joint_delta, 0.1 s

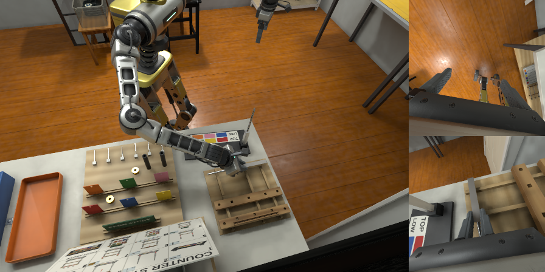R joints 57 55 -75 69 104 -36 -40, 589 -322 42, 52 41 -75, 61 -79 0, 15. L joints 90 57 -77 101 -87 103 -136, 444 278 253, 0 0 -100, 0 -100 0, 110. Torso joints 436. Base. Camera 599 -798 898, -21 53 -83, 91 41 3

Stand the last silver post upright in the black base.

R534515477525483480580485 B500500500
